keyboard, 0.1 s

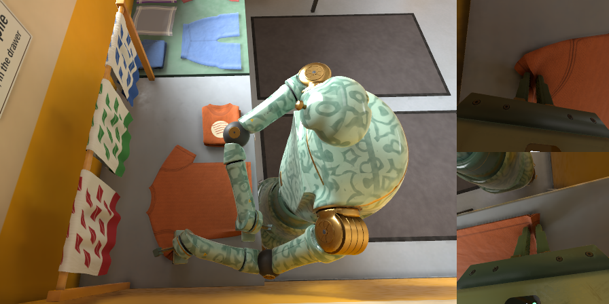R 62 1081 148, 1 100 0, 2 0 -100, 13. L -213 1079 73, -34 94 -1, -3 0 100, 15. Base. Camera 1896, -1 91 41, 100 1 0

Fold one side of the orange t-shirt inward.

R> f1 x3 L> w1 x5
